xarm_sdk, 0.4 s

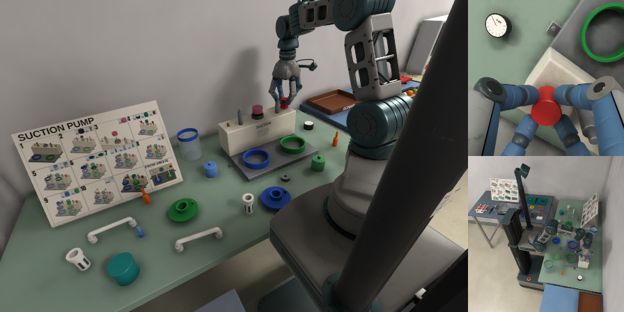R 571 -163 172, 3 -2 -100, 16 99 -1, 31, tips 0 -24 157, 25 0 157, 0 26 158, -26 0 158. Base. Camera -130 376 534, 75 -30 -59, -43 -90 -9
arm.set_servo_cartesian([571.1, -163.0, 172.3, -179.3, 1.6, 170.6])
arm.set_gripper_position(167)
arm.move_thumb(0.0, -24.4, 157.5)
arm.move_index(25.1, 0.0, 156.8)
arm.move_middle(0.0, 26.1, 157.9)
arm.move_ring(-25.5, 0.0, 157.6)
base.move(0.0, 0.0, 0.0)

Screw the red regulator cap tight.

arm.set_servo_cartesian([571.2, -162.7, 192.3, -179.5, 0.8, 170.6])
arm.set_gripper_position(209)
arm.move_thumb(0.0, -28.8, 157.5)
arm.move_index(28.3, 0.0, 156.8)
arm.move_middle(0.0, 29.3, 157.5)
arm.move_ring(-28.7, 0.0, 157.6)
